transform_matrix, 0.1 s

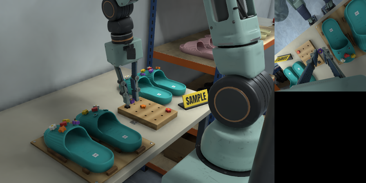R 402 -90 118, -11 -13 -99, 29 95 -15, 21. Base. Camera -152 570 535, 57 -71 -42, -77 -64 5
matrix: -0.951 0.289 -0.111 0.402 0.302 0.945 -0.126 -0.090 0.068 -0.153 -0.986 0.118; gripper: 0.021
base: 0.000 0.000 0.000

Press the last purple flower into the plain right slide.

matrix: -0.970 0.196 -0.146 0.425 0.221 0.958 -0.184 -0.050 0.104 -0.210 -0.972 0.131; gripper: 0.000
